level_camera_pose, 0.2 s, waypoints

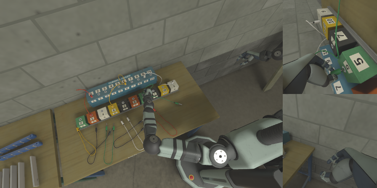R 623 840 665, -56 82 -14, -24 1 97, 15, tips 13 20 104, 12 59 106, 6 36 62, -8 34 55. L -46 1006 532, -60 64 49, -62 2 -78, 2, tips 11 -29 104, 13 -49 105, 6 -38 53, -8 -35 47. Base. Camera 1915, -6 89 46, 100 6 0
R656710416444582486476501597015t500500500i500500500m500500500r500500500 L488751383440564549438502422002t500500500i500500500m500500500r500500500 B500500500

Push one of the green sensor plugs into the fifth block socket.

R655710416444582486476501597015t500499500 L488752383441564548438502422000t502490497i502510496r500499500
